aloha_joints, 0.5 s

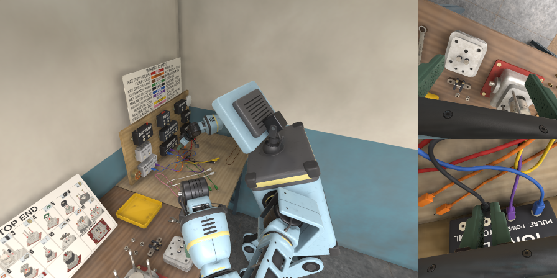R joints 116 58 -100 89 63 -55 52, 655 -404 54, 56 -9 -82, 16 99 1, 11. L joints 130 75 -74 130 113 -110 60, 340 335 229, 0 0 -100, -1 100 0, 110. Torso joints 411. Base. Camera 225 748 870, 16 -84 -52, -98 -21 4
[2.276, 1.311, -1.296, 2.268, 1.965, -1.916, 1.043, 1.00, 2.025, 1.010, -1.750, 1.558, 1.104, -0.958, 0.901, 0.10, 0.411, 0.000, 0.000, 0.000]

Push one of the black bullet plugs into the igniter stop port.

[2.276, 1.311, -1.296, 2.268, 1.965, -1.916, 1.043, 1.00, 2.011, 1.030, -1.747, 1.575, 1.053, -0.921, 0.930, 0.00, 0.411, 0.000, 0.000, 0.000]
